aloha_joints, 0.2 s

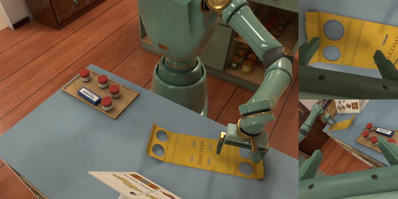R joints 10 65 41 142 -80 75 -13, 373 -223 1094, 41 85 -34, 78 -52 -36, 110. L joints 56 67 -30 75 112 -121 -117, 503 563 827, 1 -2 -100, 40 -92 2, 109. Torso joints 208. Base. Camera 993 640 1568, -50 -45 -74, -64 77 -4
[0.972, 1.172, -0.515, 1.312, 1.963, -2.120, -2.050, 0.99, 0.179, 1.128, 0.714, 2.477, -1.392, 1.316, -0.235, 1.00, 0.208, 0.000, 0.000, 0.000]

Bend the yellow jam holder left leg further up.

[0.950, 1.188, -0.507, 1.320, 1.959, -2.101, -2.056, 0.99, 0.179, 1.128, 0.715, 2.478, -1.393, 1.316, -0.235, 1.00, 0.208, 0.000, 0.000, 0.000]
